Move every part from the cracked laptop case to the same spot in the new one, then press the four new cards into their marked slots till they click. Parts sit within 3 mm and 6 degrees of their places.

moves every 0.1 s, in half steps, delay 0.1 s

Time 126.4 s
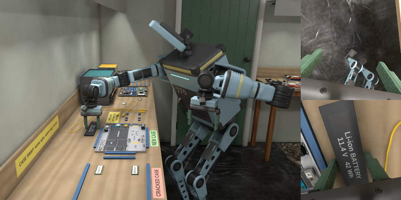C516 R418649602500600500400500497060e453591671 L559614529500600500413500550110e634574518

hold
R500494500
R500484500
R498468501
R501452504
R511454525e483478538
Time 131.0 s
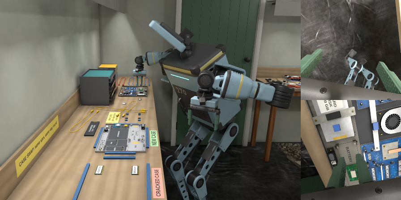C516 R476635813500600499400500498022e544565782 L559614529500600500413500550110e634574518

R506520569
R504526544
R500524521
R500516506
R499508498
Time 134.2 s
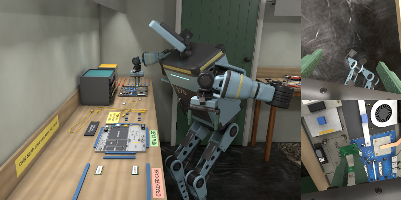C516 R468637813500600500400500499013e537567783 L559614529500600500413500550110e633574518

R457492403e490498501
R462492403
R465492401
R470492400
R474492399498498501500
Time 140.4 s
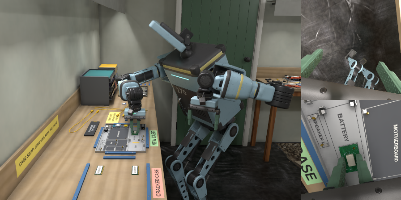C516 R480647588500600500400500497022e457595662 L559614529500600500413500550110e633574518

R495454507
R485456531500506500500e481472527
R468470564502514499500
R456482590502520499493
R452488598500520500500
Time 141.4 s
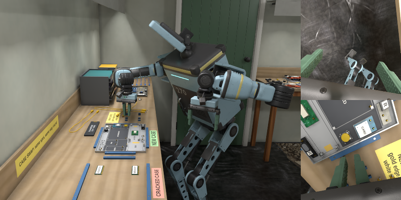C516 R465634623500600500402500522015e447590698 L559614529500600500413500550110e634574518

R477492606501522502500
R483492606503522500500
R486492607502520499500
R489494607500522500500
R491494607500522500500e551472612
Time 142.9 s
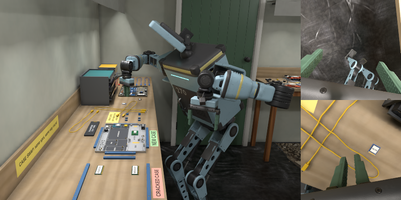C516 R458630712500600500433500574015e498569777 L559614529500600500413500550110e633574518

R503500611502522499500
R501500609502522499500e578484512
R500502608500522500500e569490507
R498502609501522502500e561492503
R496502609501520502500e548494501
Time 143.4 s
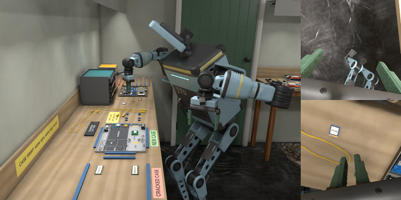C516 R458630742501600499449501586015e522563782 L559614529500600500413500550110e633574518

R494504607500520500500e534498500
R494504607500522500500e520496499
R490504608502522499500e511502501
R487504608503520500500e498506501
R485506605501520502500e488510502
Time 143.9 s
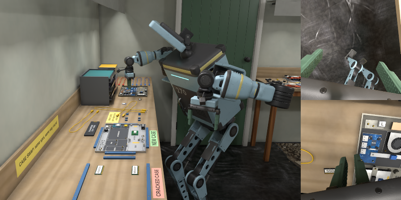C516 R456631772500600499468501595015e531562782 L559614529500600500413500550110e633574518

R482508605500522500500
R478508603500522500500
R472508603503522500500
R469508600503520500500
R471512586500518500500
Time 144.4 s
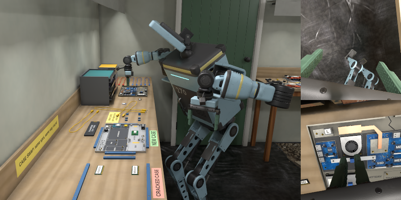C516 R450633801500600499488501599015e524565783 L559614529500600500413500550110e634574518

R475522566500514500500
R484526543503508500500
R491524518
R497516503
R500508500
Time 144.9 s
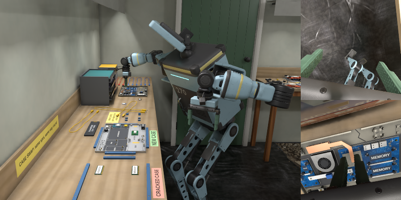C516 R445639816500600499498501600015e512569781 L559614529500600500413500550110e634574518

hold
hold
hold
R500510500
R500522500
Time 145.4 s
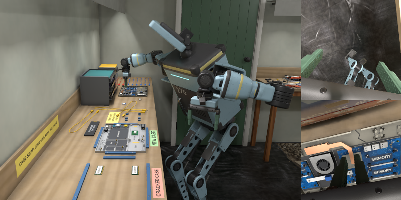C516 R445640816500600500498500600015e512569781 L559614529500600500413500550110e633574518

R498526501
R498522501
R500518500
R500514500
R500508500
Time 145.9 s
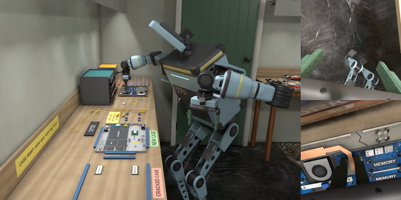C516 R445646816500600500498500600015e511571781 L559614529500600500413500550110e633574518

hold
hold
R500500500500500500492
hold
hold
hold
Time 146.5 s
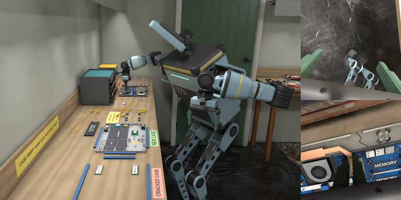C516 R445646816500600500498500600008e511571781 L559614529500600500413500550110e633574518

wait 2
R500488500
R500476500e507500502
R500462497
R502454487
R504462455
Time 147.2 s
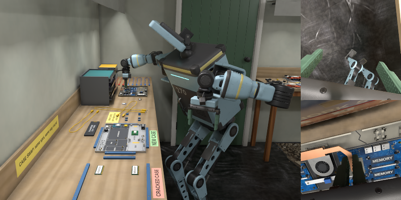C516 R445640816500600500498500600008e512571781 L559614529500600500413500550110e633574518

R503476421500500503500
R505486404498500504500
R505490398498500504500
R505496395498498504500e533492501
R505502395498498504500e524496500
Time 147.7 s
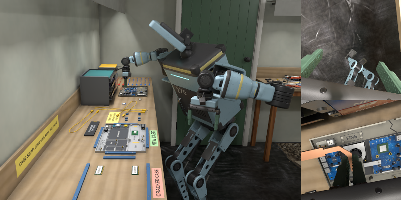C516 R447635793497600500498500600008e522565782 L559614529500600500413500550110e633574518

R505506398498500504500e516494500
R507510400500500503500e506496500
R506518411500500503500e497500500
R504528428498498504500e492504499
R503538461e486506499
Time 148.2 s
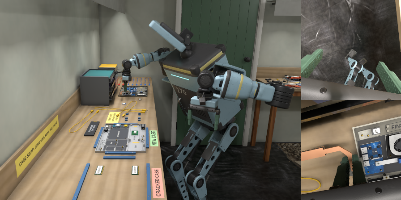C516 R448638767494600500497499600008e525564782 L559614529500600500413500550110e633574518

R500544487e487508500
R500538500
R500526500
R500518500
R500512500
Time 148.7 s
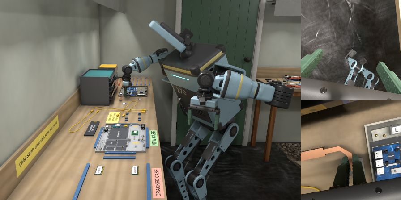C516 R449648764493600500496500600008e522565782 L559614529500600500413500550110e633574518

R500506500
hold
hold
R500504500500500500507
hold
hold
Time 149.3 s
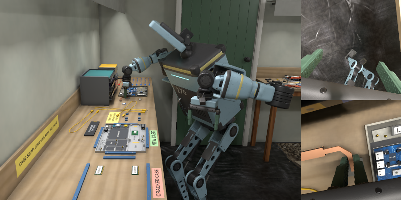C516 R449649764493600500497500600015e522565782 L559614529500600500413500550110e633574518

hold
R500496500
R500486500
R501470502
R501456502
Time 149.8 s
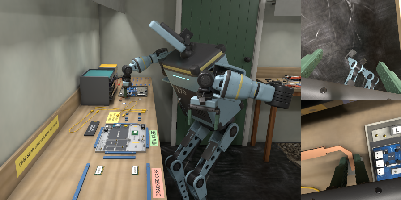C516 R449646764493600500496500600015e522565782 L559614529500600500413500550110e633574518

R506452519500500497500e523496502
R514456551499502496500
R522468578499502496509
R527480590500500494500
R527488593500500494500
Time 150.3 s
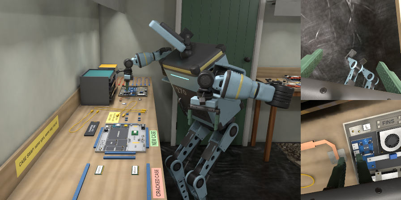C516 R452636776495600499497501600024e529563783 L559614529500600500413500550110e633574518

R527496593500502494500e516504500
R523504583500502494500e508510501
R518514564
R511520541500500497500
R504520517
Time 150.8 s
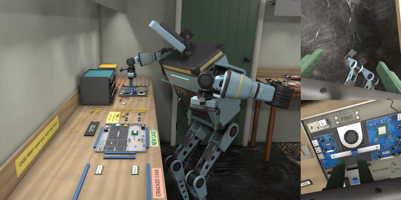C516 R458637797500600499498501600024e532564783 L559614529500600500413500550110e633574518

R501514504
hold
hold
hold
R500514500
R502526499
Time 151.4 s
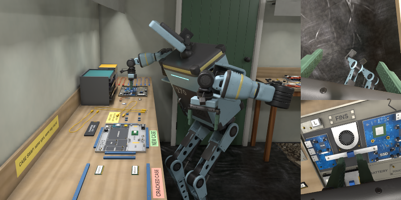C516 R458639799500600499498501600024e531565783 L559614529500600500413500550110e633574518

R499526498
R500522500
R500518500
R500514500
R500508500
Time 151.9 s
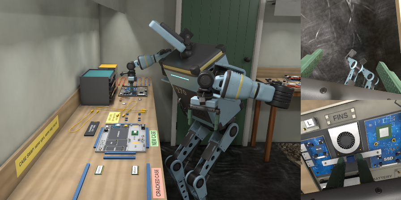C516 R459645799500600499498501600024e530566783 L559614529500600500413500550110e633574518

hold
hold
R500500500503500500487
hold
R500500500500500500500
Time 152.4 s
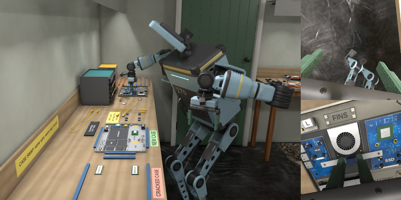C516 R459646799500600500498500600020e530566783 L559614529500600500413500550110e633574518

hold
hold
hold
R500488500
R500474500
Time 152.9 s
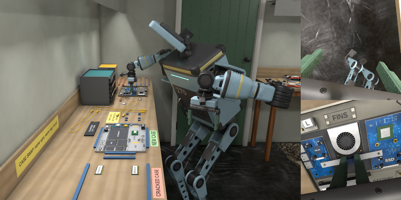C516 R459646799500600500498500600015e530566783 L559614529500600500413500550110e633574518

R502460496
R504452483
R512460450e529486497
R522476418e536486496
R523486401e530486495
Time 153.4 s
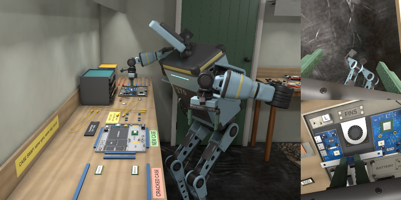C516 R460636791500600500498500600015e534563782 L559614529500600500413500550110e633574518

R522488397e520488496
R520490397
R515490395
R511492393e490496501
R506492393e476502502
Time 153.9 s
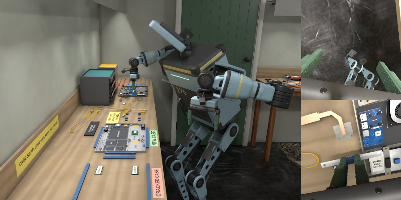C516 R466632763500600501498499600015e539559781 L559614529500600500413500550110e633574518

R500494392e459504504
R496496393e443506504
R490496393e426512503
R484498395e412518499
R479500395e401522495
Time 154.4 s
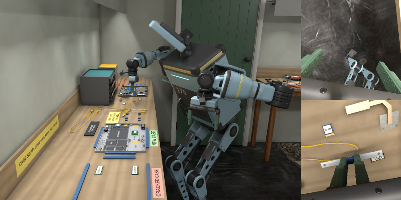C516 R465631734500600501498499600015e526560782 L559614529500600500413500550110e633574518

R474502396498498501500e392528484
R467502397e383538474
R464504399
R458506402
R455508404
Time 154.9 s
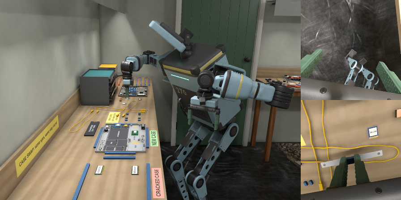C516 R457631706500600501497499600015e495569776 L559614529500600500413500550110e633574518

R451508408
R446508409
R442510410
R439512416e431528422
R436514418
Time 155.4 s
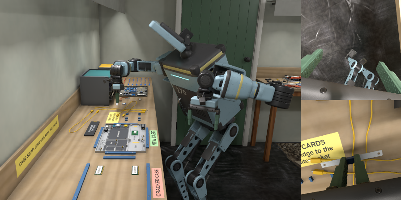C516 R442634680500600501497499600015e467582756 L559614529500600500413500550110e633574518

R433514421
R437518430
R447524440
R469538466
R488550489
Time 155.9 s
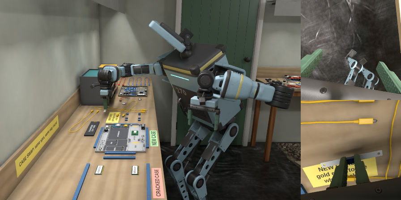C516 R427640661500600501497499600015e454588734 L559614529500600500413500550110e633574518

R498542501
R501528502
R501520502
R500514500
R498506501
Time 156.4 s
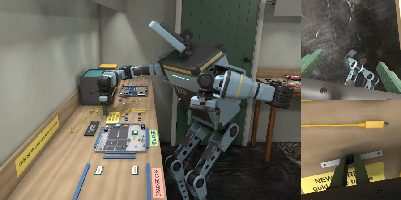C516 R426649661500600501497499600015e454592733 L559614529500600500413500550110e633574518

R500504500
hold
hold
R500504500499500498510
R500504500499500498509
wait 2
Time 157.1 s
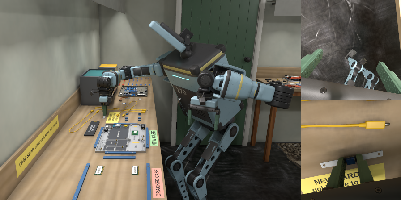C516 R426649661500600500497500600024e454593733 L559614529500600500413500550110e633574518

R500494500
R500482500
R501468502
R504454505e499476508
R518454521500494500500
R540470547500484500500
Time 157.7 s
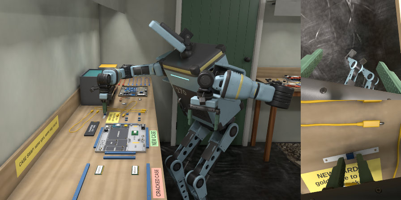C516 R426643661500600500497500600024e454590733 L559614529500600500413500550110e633574518

R558482568500478500540
R565486576500478500540
R563488580500476500540
R557488585502474499540
R551488591502474499540
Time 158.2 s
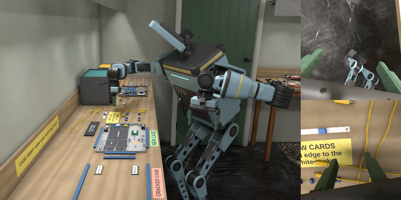C516 R441637679499600500478500598060e465583753 L559614529500600500413500550110e633574518

R542490593500474500536
R538490597500474500500
R532490599502474499500
R523492601502472499500e598460550
R516494602502472499500
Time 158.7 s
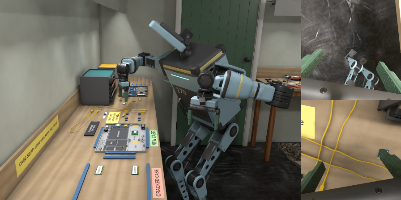C516 R452634705500600500455500589110e489571773 L559614529500600500413500550110e633574518

R512494603500472500500
R507494607500472500500
R503496605502472499500
R499498603502472499500e566484509
R495498605501472502500e558492506
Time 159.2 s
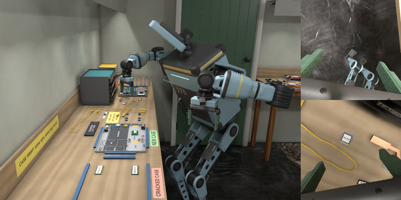C516 R455632733500600499433501574110e514561781 L559614529500600500413500550110e634574518

R495498605501474502500e548494504
R495500605502474499500e537498503
R493502603502472499500
R490502606501472502500
R490502603501474502500
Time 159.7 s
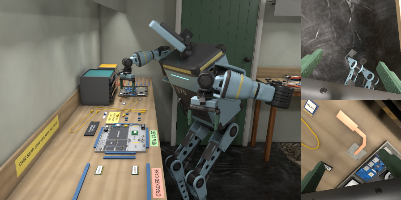C516 R453632762500600499416501555110e526560782 L559614529500600500413500550110e633574518

R493502603503474500500
R495504605502472499500e497514503
R496506603500472500500e493520504
R498508602500472500500e488518502
R502508604503472500500
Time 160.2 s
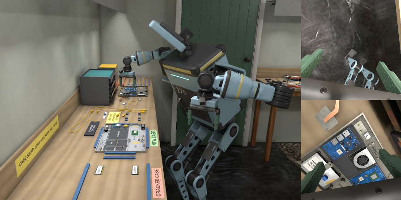C516 R451633790500600499405501532110e526563782 L559614529500600500413500550110e634574518

R508510601503472500500
R512510600501472502500
R512510597500474500500
R512516582502478499500
R510524558503482500500
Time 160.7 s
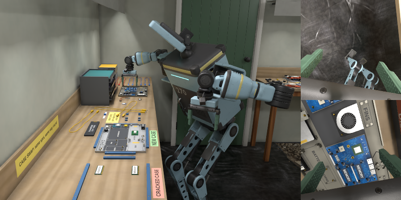C516 R454636818500600499400500507110e520568783 L559614529500600500413500550110e633574518

R504526533503490500500
R502522514
R498516504
R498508501500500500500
hold
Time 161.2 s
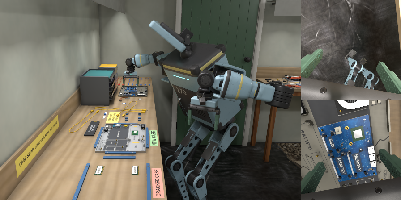C516 R455642827500600500400500499110e515571782 L559614529500600500413500550110e633574518

hold
R500510497
R500522497
R499526498
R498522501
